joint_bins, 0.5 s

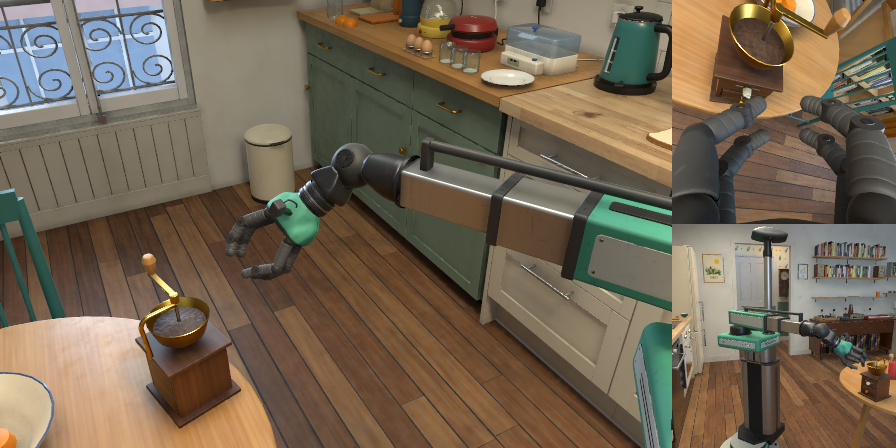R joints -72 87 126 42 -59 -12, 167 824 944, -39 67 -63, 43 74 52, 31, tips 18 -24 146, 18 23 146, -18 23 146, -18 -23 146. Torso joints 770. Camera -544 415 1500, 81 28 -52, 31 -95 -2

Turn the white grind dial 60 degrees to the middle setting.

128 128 128 128 128 128 63 128 128 128 128 128 128 128 128 128 128 128 128 88
